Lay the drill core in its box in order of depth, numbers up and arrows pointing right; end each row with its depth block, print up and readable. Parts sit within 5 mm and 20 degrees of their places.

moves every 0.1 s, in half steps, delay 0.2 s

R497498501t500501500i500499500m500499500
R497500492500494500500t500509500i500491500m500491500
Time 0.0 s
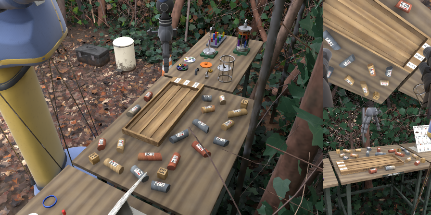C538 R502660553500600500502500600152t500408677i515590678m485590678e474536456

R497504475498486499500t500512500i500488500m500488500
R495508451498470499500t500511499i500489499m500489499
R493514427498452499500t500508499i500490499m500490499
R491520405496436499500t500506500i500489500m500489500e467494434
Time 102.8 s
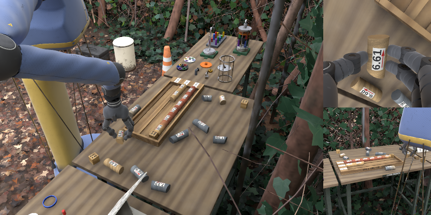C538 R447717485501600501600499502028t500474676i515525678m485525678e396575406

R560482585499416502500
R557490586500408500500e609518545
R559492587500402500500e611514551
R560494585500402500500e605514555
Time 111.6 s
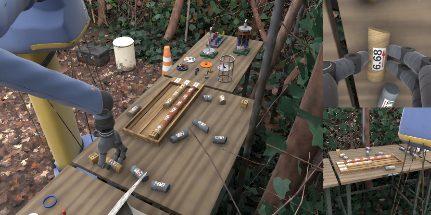C538 R441730451500600500559499580028t500475676i515526678m485526678e376569403

R543430578500478500500
R555456602499462502500
R564474614499446502500e617532512
R564486614499436502500e630528519
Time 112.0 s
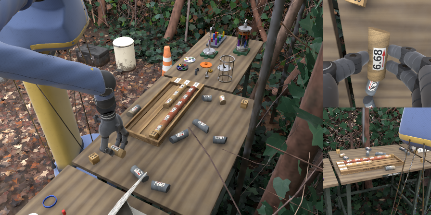C538 R446713460501600500553499585028t500476676i515526678m485526678e375567403

R570488625500424500500e649528531
R567494624500426500500e649528541
R559498616500430500500e636528547
R559494614500430500500e631526554
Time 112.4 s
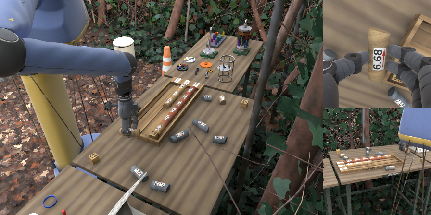C538 R461710484500600500509500600028t500476676i515526678m485526678e403574407

R561496615500430500500e630524562
R561498615500430500500t500525489e625520566
R561502615500430500500e620518573
R561508611500434500500e614516582
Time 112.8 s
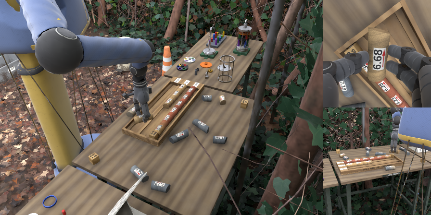C538 R474710509500600500457500590028t500476676i515526678m485526678e434579419

R557518605500442500500
R546528588501458498500
R532536563501476498500
R517538539503490499500
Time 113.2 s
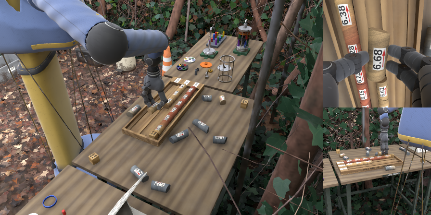C538 R488713533500600499419500558028t500476676i515526678m485526678e461584438

R504534517
R500520504501500498500
R497506501
hold
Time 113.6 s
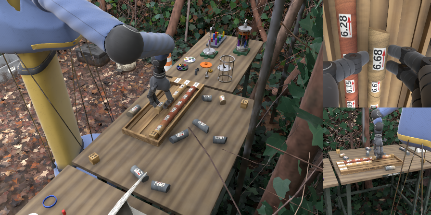C538 R493722542500600500413500549028t500476676i515526678m485526678e469590447

hold
hold
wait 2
R497498501
hold
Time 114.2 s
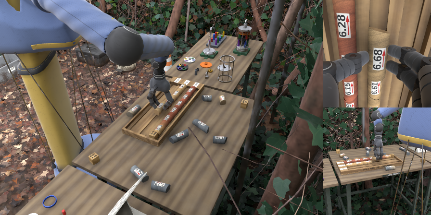C538 R493723542500600500413500549028t500476676i515526678m485526678e469591447

R497496501
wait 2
R500510504
R503524508e507512511
R505526508
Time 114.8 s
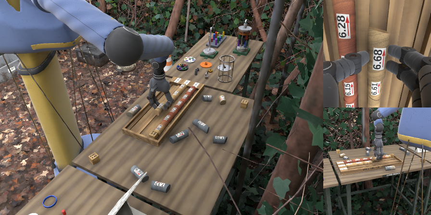C538 R493723542500600500413500549028t500476676i515526678m485526678e469591447

R505516508
R502510507
R500502506
hold
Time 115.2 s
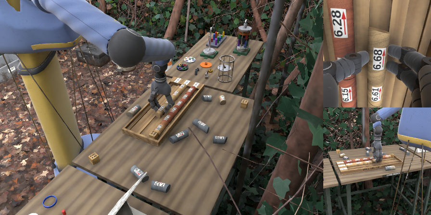C538 R494729544500600500413500549028t500476676i515526678m485526678e470594449

hold
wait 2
R497498503t500519493i500483495m500483495
Rt500507498i500494498m500494498
R495496502t500499500i500501500m500501500
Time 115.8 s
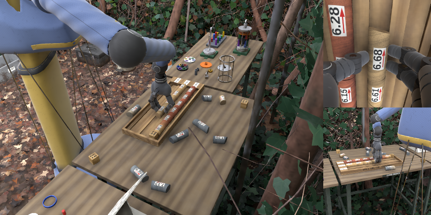C538 R494729544500600500413500549028t500476676i515526678m485526678e470594450

R495492502t500498500i500502500m500502500
R497478503t500497500i500503500m500503500
R501462503i500503500m500503500
R521446508t500498500i500502500m500502500
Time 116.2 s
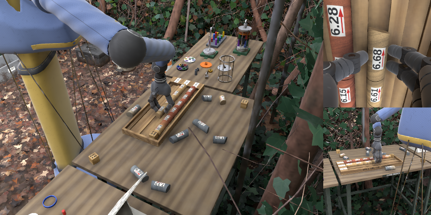C538 R494729544500600500413500549032t500473677i515527678m485527678e470594450

R546434515500498500500t500498500
R576444525499494502500t500498500e535462531
R601460532499490502500e547466546
R613476534499486502500t500499500
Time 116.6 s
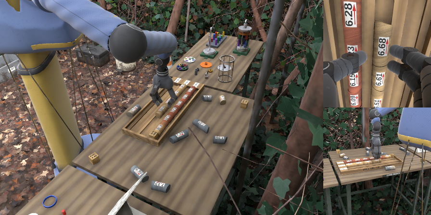C538 R499718546501600501412500548037t500470676i515530678m485530678e472589450

R614486532501482503500
R618490534501480503500
R616494533499480502500e551492575
R615496535500482500500e549492579
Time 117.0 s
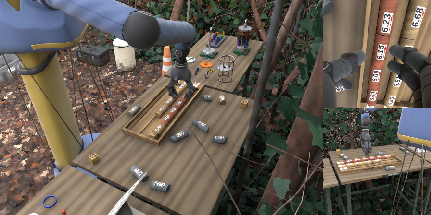C538 R523713552498600501408498539039t500469677i515530678m485530678e483584462

R615498535500482500500e547498584
R615500535500480500500e545500590
R613504534500480500500e545502601
R606510530500482500500
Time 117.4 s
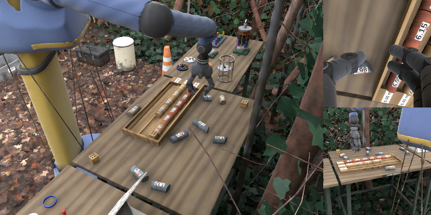C538 R549713560495600501403495525039t500469677i515530678m485530678e494582479

R596516528500484500500
R575526522501486498500
R554532516499490497500
R529530507499494497500
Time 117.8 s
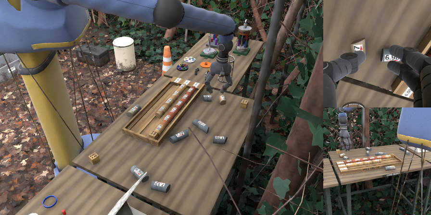C538 R572715566492600501401492511039t500469677i515530678m485530678e503583501

R509524505499498497500
R499514502
hold
hold
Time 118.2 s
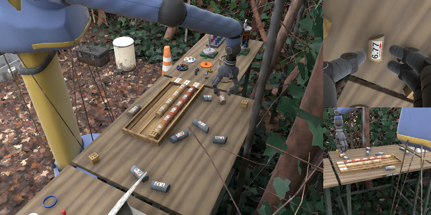C538 R581722569492600501400492506039t500469677i515530678m485530678e505587513

hold
R498508499
R500518500
R500528500
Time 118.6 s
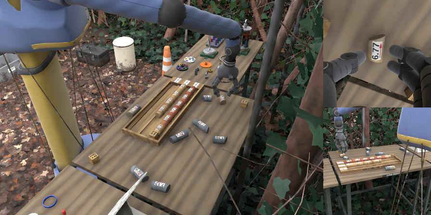C538 R581723569493600501400493506039t500469677i515530678m485530678e505588513

R497534501
R496530500
R497518501
R499506502
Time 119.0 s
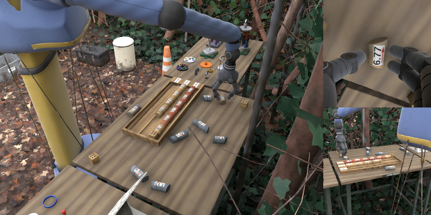C538 R581729568493600501400493506039t500469677i515530678m485530678e505592516

hold
hold
hold
hold
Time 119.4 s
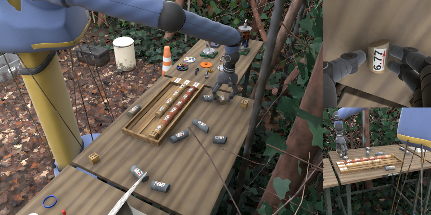C538 R581732568493600501400493506039t500469677i515530678m485530678e505594517

Rt500505500i500495500m500495500
hold
Rt500505500i500495500m500495500
Rt500501500i500499500m500499500
Rt500511496i500492497m500492497
Rt500521492i500484495m500484495
Rt500528488i500479492m500479492
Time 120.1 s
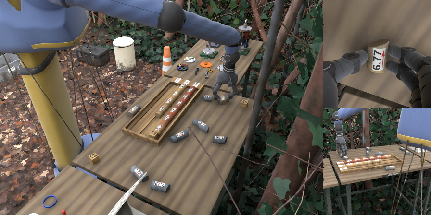C538 R581732568493600501400493506031t500473677i515526678m485526678e505594517

hold
R497486501i500478492m500478492
R497468501
R490442498
R479418494
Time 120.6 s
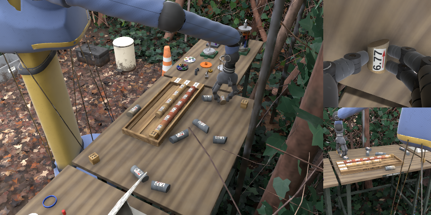C538 R581731568493600500400493506028t500475676i515525678m485525678e505594516

R451416482500502500500
R417430466500506500500e477456397
R391454455500510500500e466470387
R382472451500514500500e454484384
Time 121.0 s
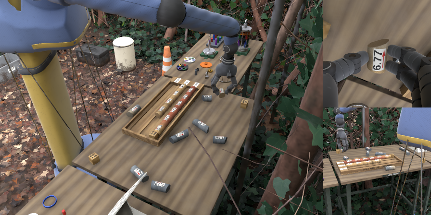C538 R576716566494600500400494507028t500475676i515525678m485525678e503584504

R379486452500518500500
R378494454500518500500
R379498452500518500500
R376500449500520500500e438506408
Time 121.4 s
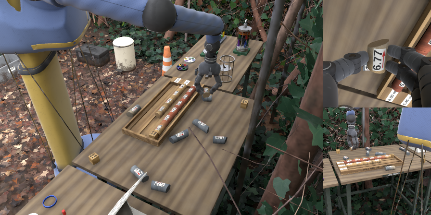C538 R552710556496600500401496517028t500475676i515525678m485525678e494579478

R376500449500520500500e436506414
R377498451500518500500e436504420
R375502451500518500500
R379502452500518500500
